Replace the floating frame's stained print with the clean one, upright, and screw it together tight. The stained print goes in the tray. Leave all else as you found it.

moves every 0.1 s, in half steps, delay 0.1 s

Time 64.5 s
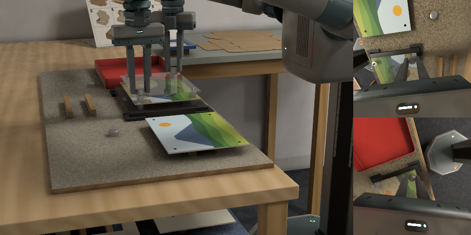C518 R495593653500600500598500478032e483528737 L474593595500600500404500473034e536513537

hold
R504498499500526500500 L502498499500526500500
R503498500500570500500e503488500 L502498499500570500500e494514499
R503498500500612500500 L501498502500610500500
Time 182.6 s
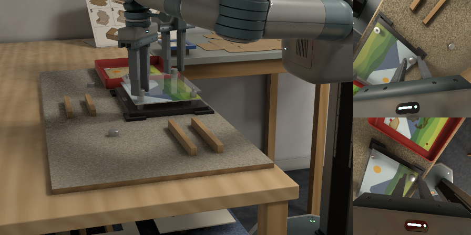C518 R496594653500600500581500559037e493500734 L474594595500600500457500409037e532535533

R502500499 L500500500
hold
hold
L503498500
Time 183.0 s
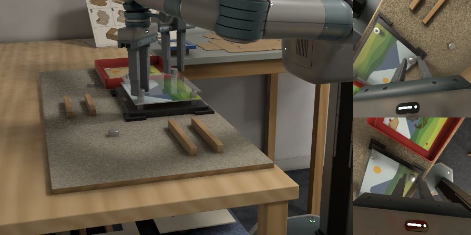C518 R496594653500600500581500558037e493500734 L474594595500600500457500410037e532536534

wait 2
R503494500 L503494500
R503474500e507484503 L501474502
R498454501500496500500 L502454499500496500500
R482456505500476500500 L498454490500482500500
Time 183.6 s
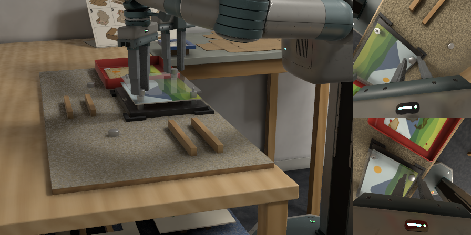C518 R496592653500600500581500558037e493499734 L474592595500600500457500410037e532535533

R461472510500450500500 L497472478500462500500
R434490515500420500500e469578532 L488490462500438500500
R416500520500400500500e463596534 L485500452500418500500
R406504522500388500500 L482502444500406500500
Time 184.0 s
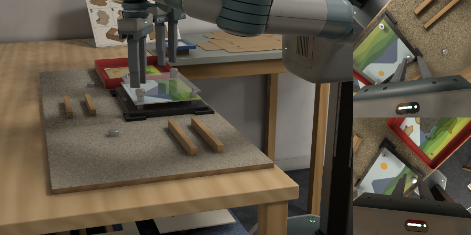C518 R489587655500600500561500580037e493501737 L473588591500600500478500402037e533532533

R402502525498382501500 L483500441500402500500
R404502524498380501500 L485500440500400500500
R404502524500380503500 L485500440498400501500e510494490
R401502523500380503500e489540505 L482502439498400501500
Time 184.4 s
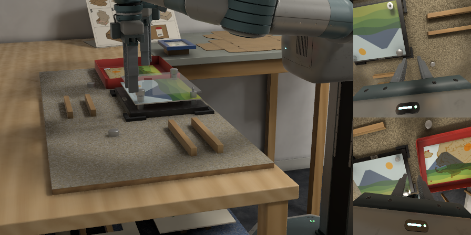C518 R473588659501600500499500600037e488514742 L469588581500600501533500406037e536532530

R401502523500380503500 L482502439498400501500
R403500522500380503500 L482502439500400500500
R406502522500380503500 L483500441500400500500
R406502522500382503500 L483500441500402500500
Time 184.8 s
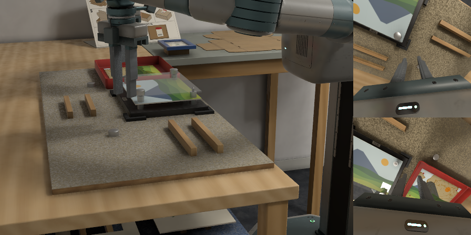C518 R457589663500600500437500578037e487520743 L466589571500600500579500438037e538531528

R406502522501384502500 L483504441500402500500
R406502522501384502500 L484506443498404501500e505498497
R407516521501386502500e488526469 L485522444498408501500
R410536522498388501500 L485542447498412501500
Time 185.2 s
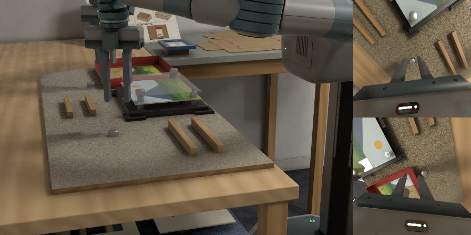C518 R441589667501600500403501523037e485525741 L462590562500600500599500489037e539532526

R428556516498410501500 L488558459500432500500
R456566511500442503500 L494562475500458500500
R480556507500472503500 L498546490
R495532503 L502524499
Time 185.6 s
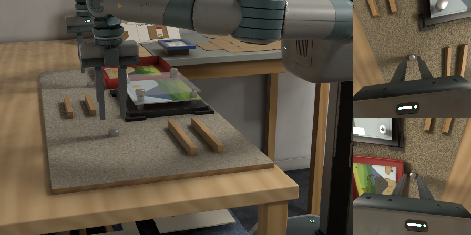C518 R430598670501600500403501477037e483531737 L460599556500600500597500525037e540535525

hold
hold
hold
hold
hold
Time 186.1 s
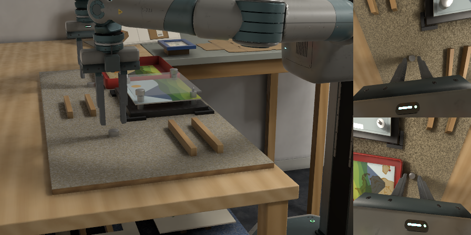C518 R429601670500600500403500474037e483534737 L460601556500600500597500526037e540537524

R503502500 L503500500
R503514500 L503512500
R501528502 L502528499
R501536502 L502538499
R501536502 L502536499
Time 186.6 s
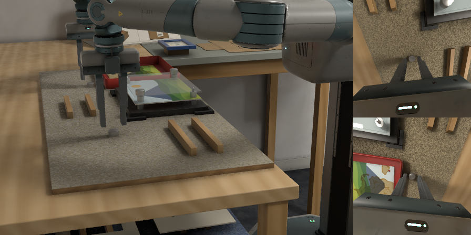C518 R430603670500600500403500474037e482535738 L460603556500600500597500526037e540538524

R503524500 L503524500
hold
hold
R503500500500500500480 L503500500500500500480
